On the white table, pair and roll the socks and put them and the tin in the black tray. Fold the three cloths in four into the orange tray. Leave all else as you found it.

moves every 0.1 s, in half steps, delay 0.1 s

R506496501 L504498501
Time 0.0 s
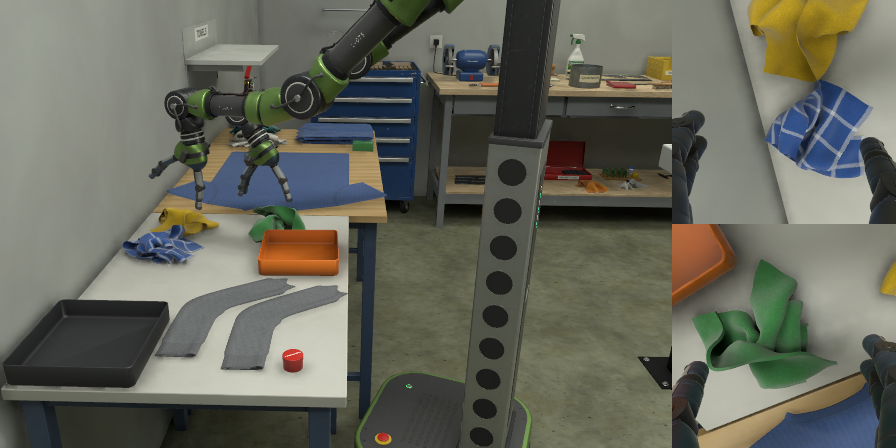C522 R452642670500600500408500539126t500425646i512574647m488574647e514548678 L396629641456588519581548466126t500575645i512426647m488426647e486559604

R506496503 L502498498
R507498509500502500500 L503498494500498500500
R509498525500510502500 L501498480502492500500
R510500548501518504500 L501500464504484501500
R510504574501526506500 L499502445506474501500
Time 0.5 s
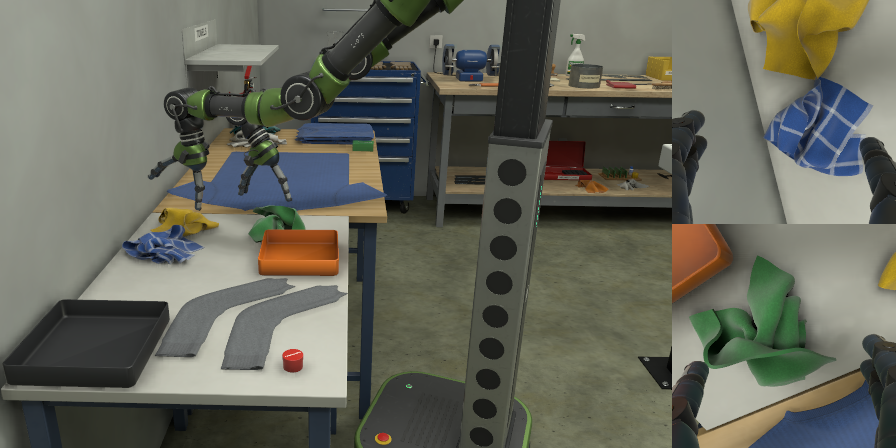C522 R452642672500600500409500541126t500425646i512574647m488574647e514549679 L396629639455588518582548468126t500575645i512426647m488426647e486560603

R509506594501532506500 L498504429506468499500
R512506607501536506500 L497506419508464499500
R511506611501538508500 L496504415508462499500
R513508613503540508500 L496506413508462499500
R517506611503540508500 L498504413508462499500
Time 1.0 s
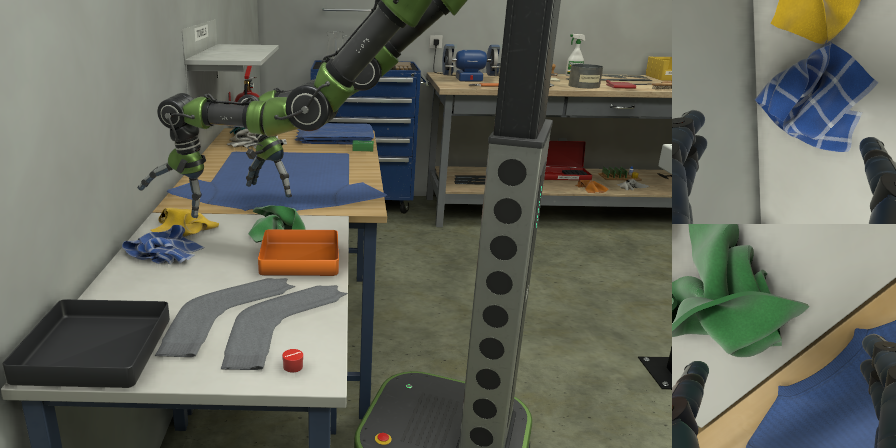C522 R453644692495600501422495562126t500425646i512574647m488574647e522557689 L395631624452587511587549492126t500575645i512426647m488426647e489564596

R523504610503540506500 L502504413510462499500
R532504607501540506500 L508504414510460499500
R538502606501540506500 L511504417508460499500
R544500603501540506500 L515502417508462499500
R546498603503538506500 L517502418508462497500
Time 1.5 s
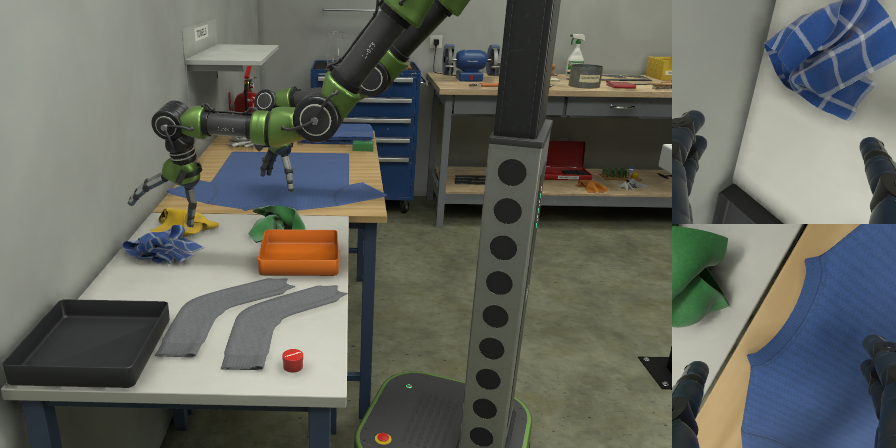C522 R459645718491599505446491584126t500425646i512574647m488574647e533564701 L396632603451587502585547523126t500575645i512426647m488426647e494569586

R547498601503540506500 L518502416510462497500
R551498598501540506500 L520502416510462497500
R556498594501540506500 L521502418508462497500
R562496589501540506500 L527502421508462497500
R567494586501540506500 L531500423508462497500
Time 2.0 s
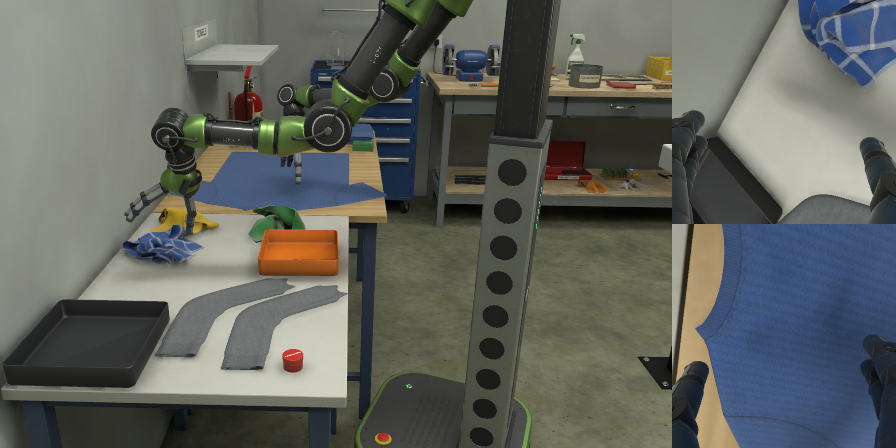C522 R468645737489599508471489595126t500425646i512574647m488574647e542568706 L399633587453588496577543547126t500575645i512426647m488426647e498572580

R571492582501540506500 L534500426510462497500
R576492581501538506500 L536500426510462497500
R578490577501538506500 L536500426510462497500
R577490575501540506500 L538500427510462497500
R579488569501540506500 L540498429511462495500
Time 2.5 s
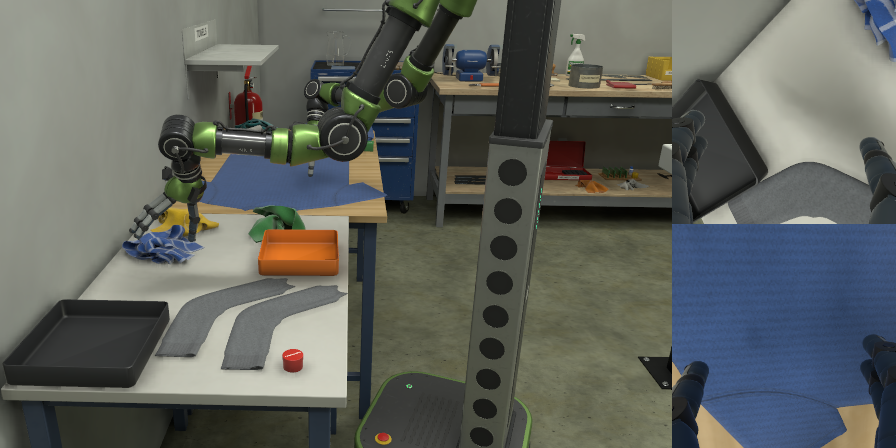C522 R483643755487598512500488599126t500425646i512574647m488574647e554574709 L406633571457590490561537569126t500575645i512426647m488426647e505576575

R584486564501540504500 L543498433513462496500
R589484557501540506500 L547496438513462496500
R592484551501540506500 L551496440512462498500
R594482549501540506500 L551496440512464498500
R592480547501540506500 L552496443513464496500
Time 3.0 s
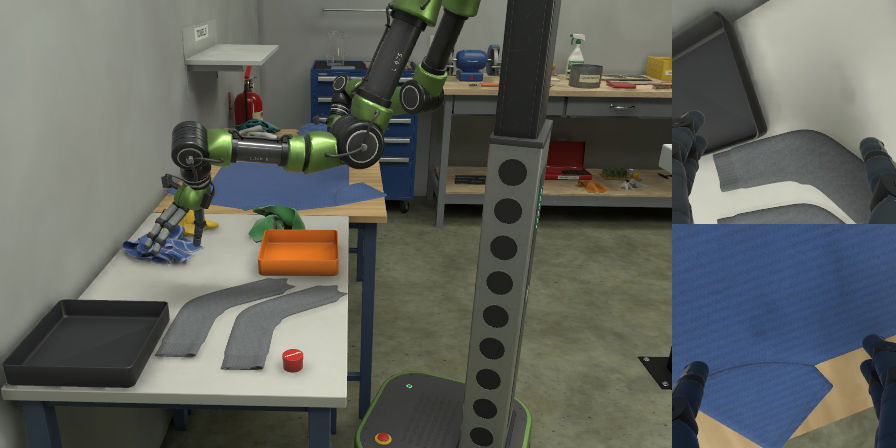C522 R503640769487598517532488594126t500425646i512574647m488574647e568579707 L417633556463592487538528588126t500575645i512426647m488426647e514579570

R595480543501540504500 L552494443513462496500
R594480537501540506500 L554494447513462496500
R597478529501540506500 L555494449513462496500
R598474523501540506500 L559492454513464496500
R599472518499538506500 L560490458515464496500
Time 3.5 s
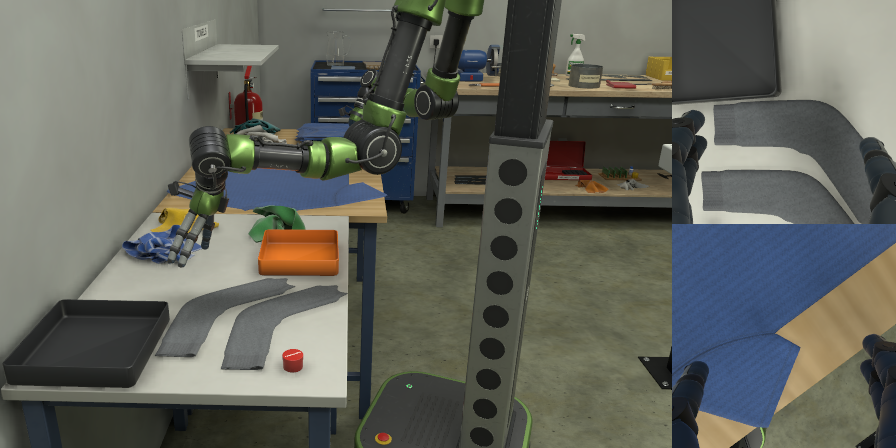C522 R521636776488597520557490582126t500425646i512574647m488574647e576581703 L427632546469594487515519597126t500575645i512426647m488426647e521581569

R599472516499538506500 L562490458515464496500
R593474513501536506500 L558490461513466496500
R583478511501534504500 L551490467513470496500
R563484509502526502500 L540494475508478497500
R539488507500516502500 L525496483506486499500
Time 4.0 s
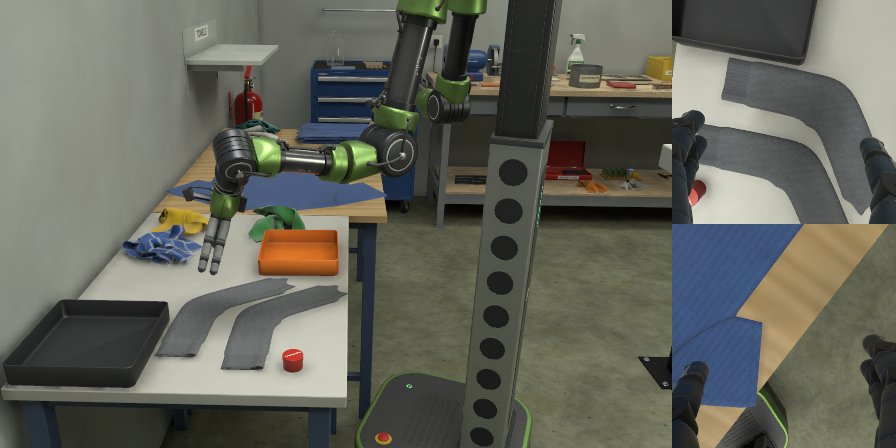C522 R541630780489597523577493564126t500425646i512574647m488574647e584584696 L439630538475596490491508599126t500575645i512426647m488426647e529583569

R522494503500508500500 L514498490502492498500
hold
hold
hold
hold
hold
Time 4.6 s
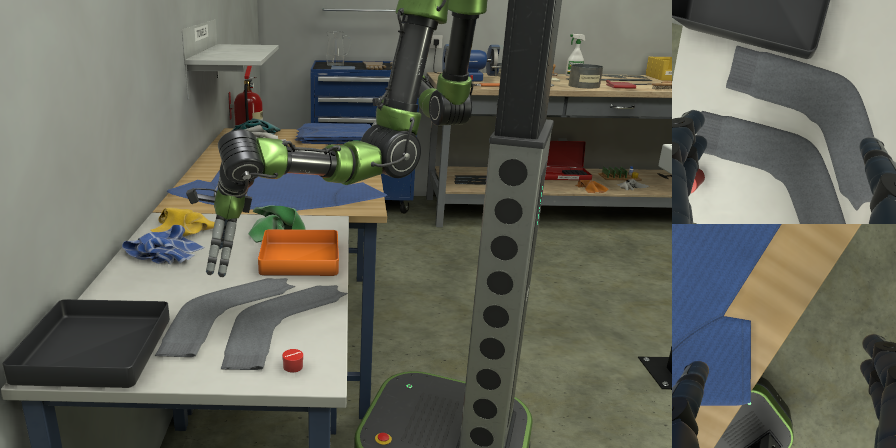C522 R544629781490597524580493560126t500425646i512574647m488574647e585584695 L441630536476597490486507599126t500575645i512426647m488426647e530583569

L504498501
R502498498
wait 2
L502498498
E510495
E535484
E569468
E601453
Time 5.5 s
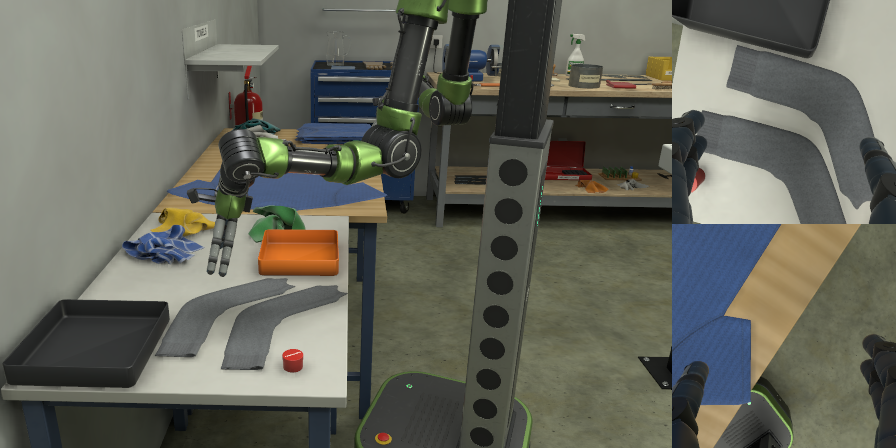C522 R544629780490597524580493560126t500425646i512574647m488574647e585584694 L442629536476597490486507599126t500575645i512426647m488426647e530583569

E620443
E623441
E608448
E577463
hold
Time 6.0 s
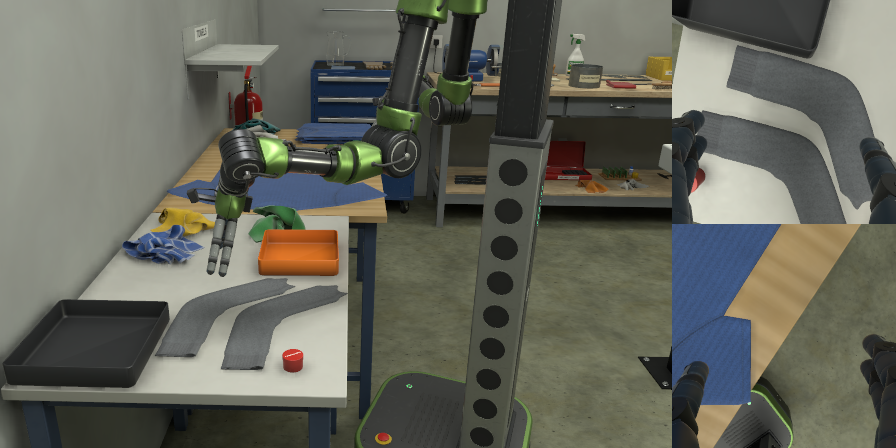C522 R544629780490597524580493560126t500425646i512574647m488574647e585584694 L442629536476597490486507599126t500575645i512426647m488426647e530583569

R503500500
hold
hold
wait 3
B500500504
B500500516
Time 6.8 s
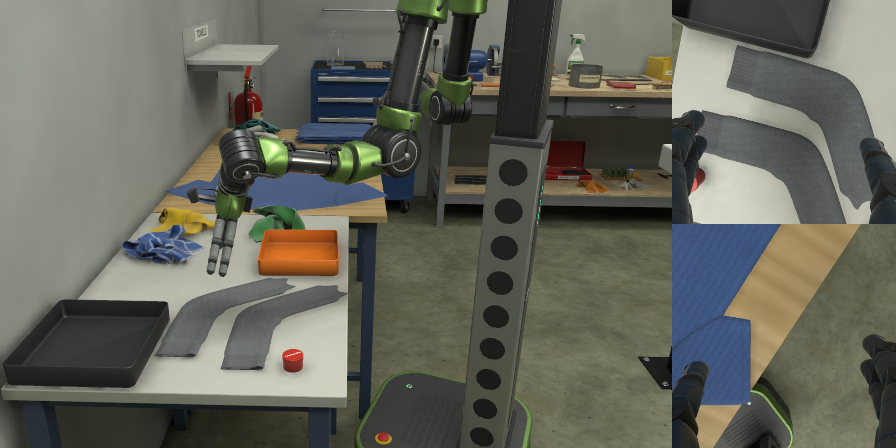C522 R544629780490597524580493560126t500425646i512574647m488574647e585584694 L442629536476597490486507599126t500575645i512426647m488426647e530583569

B500500532
B500500548
B500500559
B500500566
B500500569
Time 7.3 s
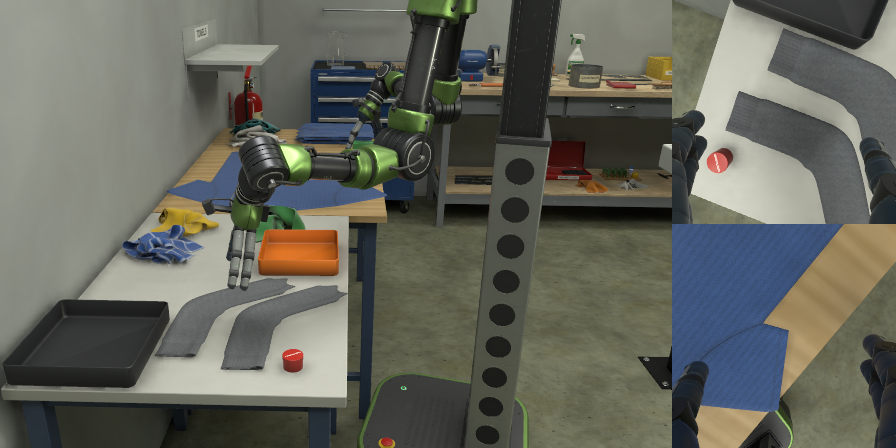C522 R524629774487597522571493570126t500425646i512574647m488574647e575584694 L454629518478597487473507596126t500575645i512426647m488426647e538583562

B500500566
B500500558
B500500545
B500500530
hold
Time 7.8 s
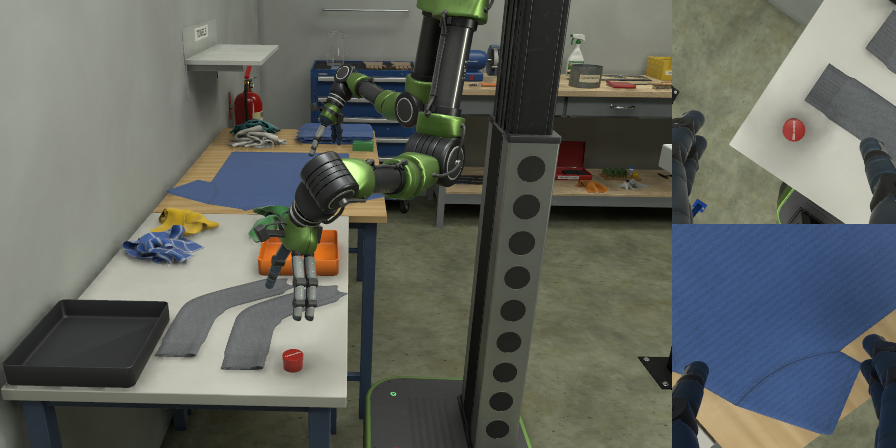C522 R492629756483597519554493584126t500425646i512574647m488574647e560584690 L481630491481597483453507588126t500575645i512426647m488426647e552583553

B500506502
B500515499
B501527500
B502537500
B502546500
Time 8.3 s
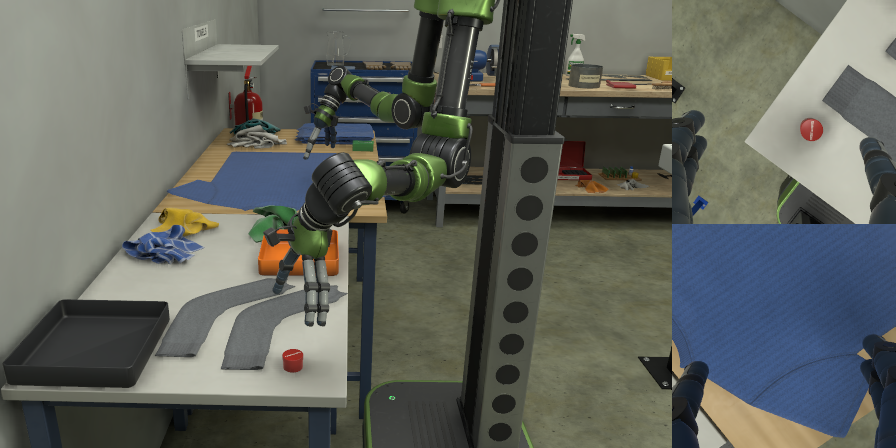C522 R488630750482597518552494585126t500425646i512574647m488574647e558584683 L484629485481596481451507587126t500575645i512426647m488426647e554583547

B501553501
B502559501
B502562500
B502563500
B502563500
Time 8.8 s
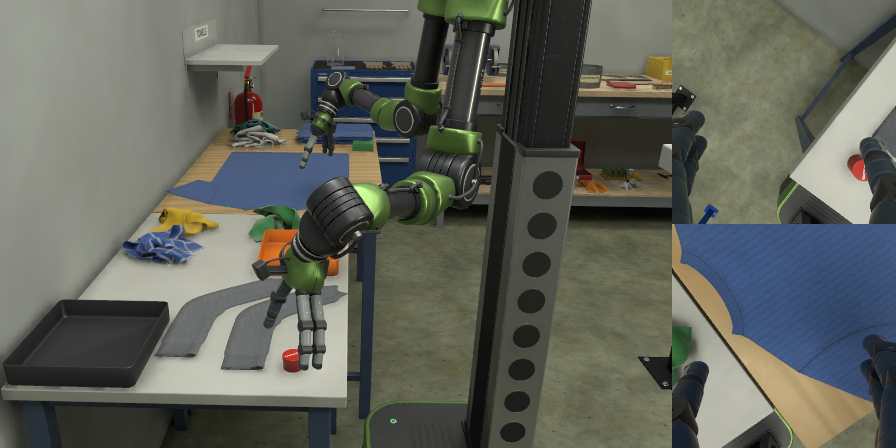C522 R487629719482597519552493585126t500425646i512574647m488574647e556584654 L482629454481597482451507587126t500575645i512426647m488426647e552583518

B502560501
B502556501
B502550500
B501542500
B501532500
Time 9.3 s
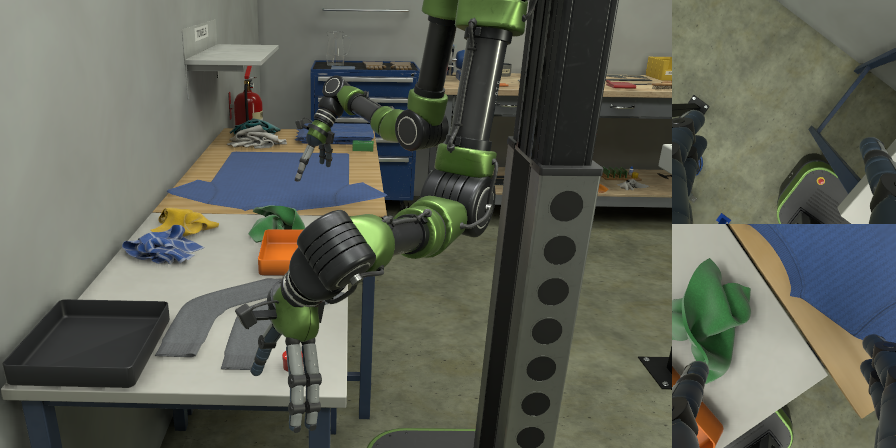C522 R485629687482597519552493585126t500425646i512574647m488574647e555584623 L481630422482597482451506587126t500575645i512426647m488426647e551583487

B501521500
B500510500
hold
hold
hold
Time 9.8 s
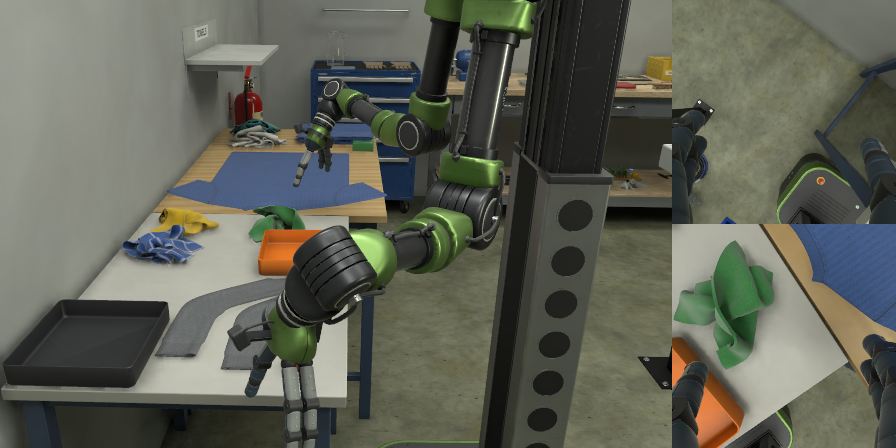C522 R485629678482597519552493585126t500425646i512574647m488574647e554584614 L481630413482597482451507587126t500575645i512426647m488426647e551583477

hold
hold
E497501
E481506
E454513
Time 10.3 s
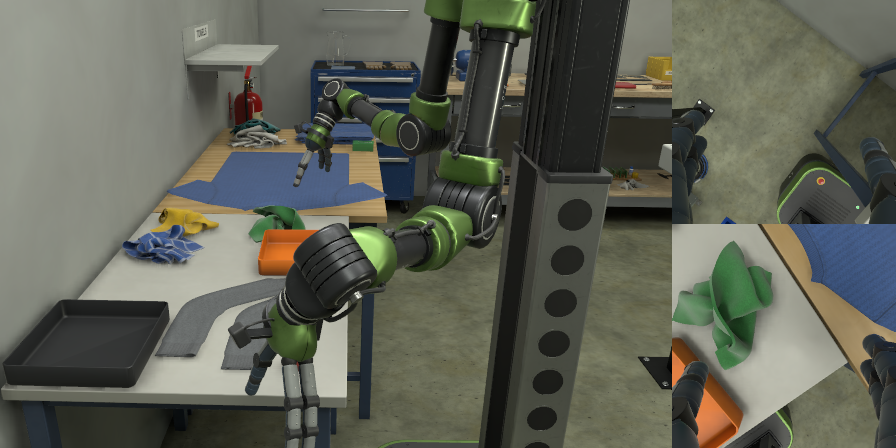C522 R485629678482597519552493585126t500425646i512574647m488574647e554584614 L481630413482597482450507587126t500575645i512426647m488426647e551583477

E421522
E389531
E365538
E350542
E346543
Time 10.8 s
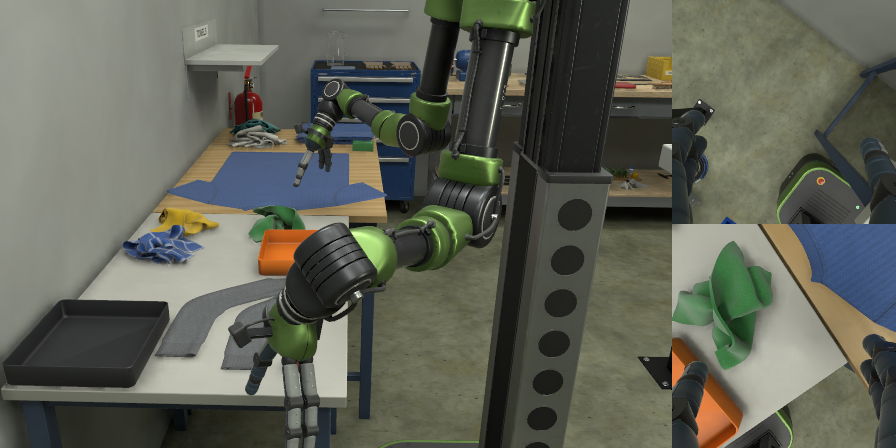C522 R485629678482597519552493585126t500425646i512574647m488574647e554584613 L481629413482597482451507587126t500575645i512426647m488426647e551583477

E352542
E370537
E396529
E430519
hold
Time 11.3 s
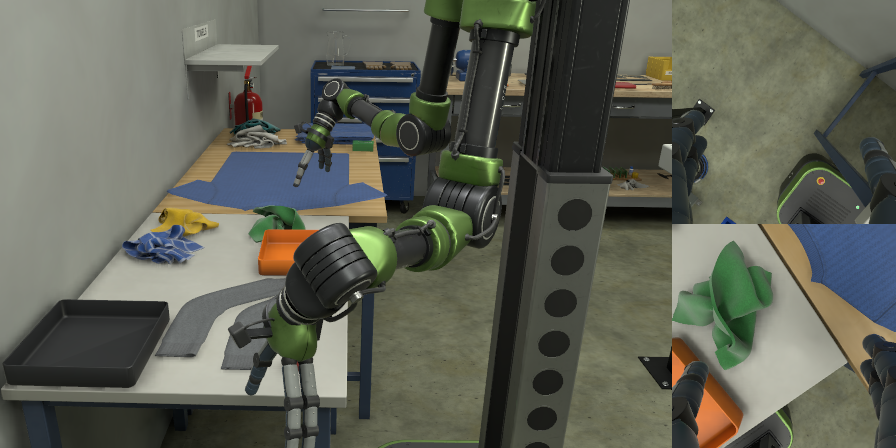C522 R485629678482597519552493585126t500425646i512574647m488574647e554584613 L481629413482597482451507587126t500575645i512426647m488426647e551583477

hold
hold
hold
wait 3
R500498496t500508500i500492500m500492500 L500498504t500491500i500509500m500509500
R498498490t500512500i500488500m500488500 L494498510500502500500t500488500i500512500m500512500
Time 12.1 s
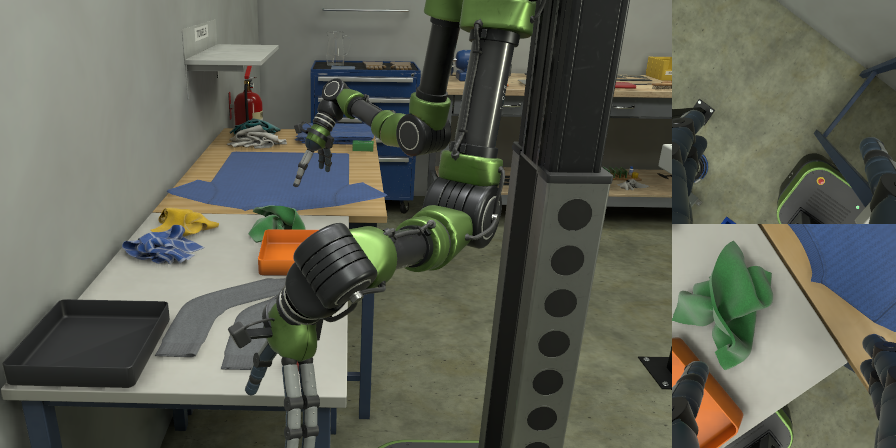C522 R485629678482597519552493585126t500425646i512574647m488574647e554584613 L481629413482597482451507587126t500575645i512426647m488426647e551583477

R493498472498502500500t500511500i500489500m500489500 L483500528502506498500t500489500i500511500m500511500
R487498452494504498500t500510499i500490499m500490499 L469500545502510498500t500489499i500511499m500511499
R481498430492506498500t500511500i500489500m500489500 L455500565504512498500t500489500i500511500m500511500
R476498416490508498500t500511500i500489500m500489500 L445498577504516498500t500489500i500511500m500511500
R474498408490508498500t500512500i500488500m500488500 L440498585506518496500t500488500i500512500m500512500
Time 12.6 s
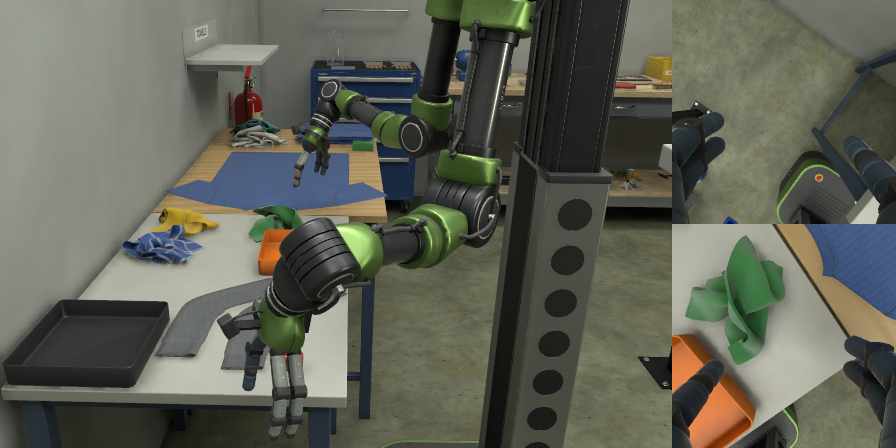C522 R482629671483597517553495584099t500441646i512557647m488557647e556584611 L476630420482597484455507589097t500558646i512444647m488444647e550583478

R472498407490508498500t500511500i500489500m500489500 L438498587506518496500t500489500i500512500m500512500
R472498405490508498500t500511500i500489500m500489500 L436500589506518496500t500489500i500512500m500512500
R472498405490508496500t500511500i500488500m500488500 L436500589506518498500t500488500i500512500m500512500
R472496407490508498500t500512500i500488500m500488500 L436500589506518498500t500488500i500512500m500512500
R472496407490508498500t500502500i500498500m500498500 L438498589506518498500t500497500i500502500m500502500
